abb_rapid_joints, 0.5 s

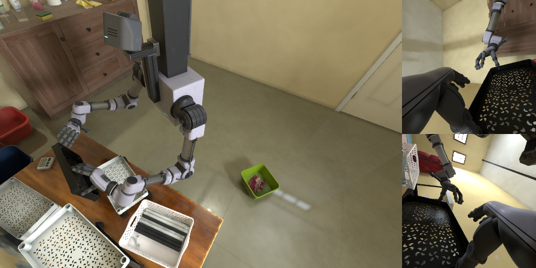R joints 10 28 106 119 -53 -120, 555 -167 617, 81 56 -19, -34 70 63, 96, tips 13 -18 121, 26 106 124, 5 106 125, -16 106 122, -39 101 104. L joints 7 6 115 91 -55 -111, 550 73 616, 84 -51 -18, 29 72 -63, 96, tips 13 18 121, 26 -105 124, 5 -106 125, -16 -106 122, -40 -102 103. Torso joints 25. Base. Camera 411 672 1426, -45 -46 -76, -78 63 8
T_ROB_R: MoveAbsJ [10.3,27.8,106.1,118.6,-52.8,-120.2], vmax, fine, tool0;
T_ROB_R: g_MoveTo 96.0;
T_ROB_R: Set_thumb [12.7,-18.2,120.5];
T_ROB_R: Set_index [25.9,105.5,124.4];
T_ROB_R: Set_middle [5.0,106.3,125.2];
T_ROB_R: Set_ring [-16.1,106.3,122.2];
T_ROB_R: Set_little [-39.4,100.6,104.0];
T_ROB_L: MoveAbsJ [7.3,6.1,115.1,90.8,-54.6,-110.5], vmax, fine, tool0;
T_ROB_L: g_MoveTo 96.0;
T_ROB_L: Set_thumb [12.9,17.5,120.8];
T_ROB_L: Set_index [25.9,-105.5,124.4];
T_ROB_L: Set_middle [5.0,-106.2,125.3];
T_ROB_L: Set_ring [-16.1,-106.3,121.7];
T_ROB_L: Set_little [-39.7,-102.0,103.2];
Set_torso [24.7];
Set_base [0.0,0.0,0.0];

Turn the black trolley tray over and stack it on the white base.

T_ROB_R: MoveAbsJ [10.1,21.4,117.9,92.0,-55.5,-80.0], vmax, fine, tool0;
T_ROB_R: g_MoveTo 92.6;
T_ROB_R: Set_thumb [21.8,7.3,127.2];
T_ROB_R: Set_index [26.3,105.0,124.5];
T_ROB_R: Set_middle [5.0,106.0,125.2];
T_ROB_R: Set_ring [-16.3,106.4,122.1];
T_ROB_R: Set_little [-39.6,101.8,102.9];
T_ROB_L: MoveAbsJ [7.0,9.8,123.9,76.5,-57.6,-75.2], vmax, fine, tool0;
T_ROB_L: g_MoveTo 92.9;
T_ROB_L: Set_thumb [21.9,-6.3,126.8];
Set_base [-0.1,0.1,0.0];
